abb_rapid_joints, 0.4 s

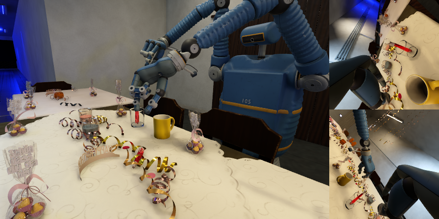R joints 168 -11 -52 128 -85 75 40, 557 -431 315, 56 5 -82, 67 55 49, 18, tips 26 44 198, 28 106 200, 11 70 120, -19 65 106. L joints 142 -14 25 83 0 -6 -52, 814 -111 155, 53 18 -83, -40 92 -6, 12, tips 26 -48 198, 28 -101 200, 11 -70 120, -18 -65 107. Torso joints 33. Camera 1219 520 340, -62 -74 -25, -77 64 0
T_ROB_R: MoveAbsJ [167.6,-10.8,-51.8,127.6,-85.2,75.1,39.8], vmax, fine, tool0;
T_ROB_R: g_MoveTo 17.7;
T_ROB_R: Set_thumb [26.1,44.3,197.9];
T_ROB_R: Set_index [27.9,106.0,200.2];
T_ROB_R: Set_middle [10.9,69.8,119.8];
T_ROB_R: Set_ring [-18.5,64.5,106.2];
T_ROB_L: MoveAbsJ [142.3,-13.6,24.9,83.1,-0.2,-6.2,-51.7], vmax, fine, tool0;
T_ROB_L: g_MoveTo 11.7;
T_ROB_L: Set_thumb [26.1,-48.1,198.1];
T_ROB_L: Set_index [28.4,-101.5,199.6];
T_ROB_L: Set_middle [10.9,-70.0,119.6];
T_ROB_L: Set_ring [-18.3,-64.8,106.7];
Set_torso [33.5];

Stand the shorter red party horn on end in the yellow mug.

T_ROB_R: MoveAbsJ [167.6,-10.8,-51.8,127.5,-85.3,75.2,39.9], vmax, fine, tool0;
T_ROB_R: Set_thumb [26.2,44.1,197.9];
T_ROB_R: Set_index [27.9,105.9,200.1];
T_ROB_R: Set_middle [10.8,70.0,119.6];
T_ROB_R: Set_ring [-18.5,64.5,106.3];
T_ROB_L: MoveAbsJ [142.0,-23.7,10.9,76.1,4.0,-12.4,-35.4], vmax, fine, tool0;
T_ROB_L: g_MoveTo 11.8;
T_ROB_L: Set_thumb [25.9,-48.1,198.2];
T_ROB_L: Set_index [28.8,-100.9,199.4];
T_ROB_L: Set_middle [10.8,-70.3,120.1];
T_ROB_L: Set_ring [-18.3,-64.8,106.8];
